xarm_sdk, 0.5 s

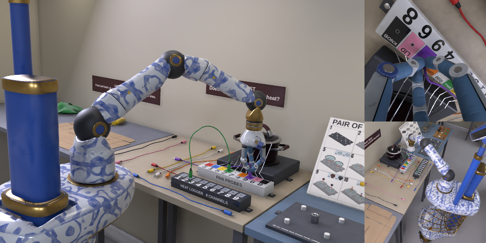R 500 -367 79, 0 0 -100, -9 100 0, 5, tips 0 -9 146, 7 3 147, -13 -7 145. Base. Camera -822 -814 590, 84 48 -24, 50 -87 4
arm.set_servo_cartesian([500.1, -367.0, 79.0, -179.9, 0.1, -174.8])
arm.set_gripper_position(30)
arm.move_thumb(0.0, -9.0, 146.2)
arm.move_index(6.9, 3.1, 146.8)
arm.move_middle(-13.1, -7.5, 144.6)
base.move(0.0, 0.0, 0.0)

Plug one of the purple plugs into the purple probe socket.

arm.set_servo_cartesian([500.9, -365.2, 104.8, -179.9, 0.1, -175.3])
arm.set_gripper_position(70)
arm.move_thumb(0.0, -13.7, 147.4)
arm.move_index(10.2, 6.7, 147.8)
arm.move_middle(-16.4, -2.3, 145.6)
base.move(0.0, 0.2, 0.0)
